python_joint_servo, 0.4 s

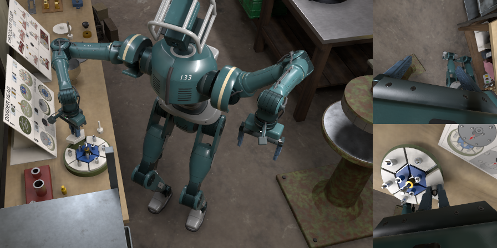R joints 76 74 -79 121 -95 90 56, 374 -321 102, 0 0 -100, -18 -98 0, 15. L joints 2 135 9 88 135 -100 5, 354 434 414, 0 0 -100, 0 -100 0, 110. Torso joints 380. Base. Camera 1233 568 1426, -62 -28 -73, -45 89 4
right.servo_j([1.328, 1.300, -1.382, 2.105, -1.650, 1.564, 0.977])
right.gripper.move(0.015)
left.servo_j([0.041, 2.348, 0.163, 1.541, 2.356, -1.748, 0.094])
left.gripper.move(0.110)
torso.move(0.380)
base.move(0.000, 0.000, 0.000)

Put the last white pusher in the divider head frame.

right.servo_j([1.260, 1.281, -1.417, 2.086, -1.719, 1.490, 0.981])
right.gripper.move(0.000)
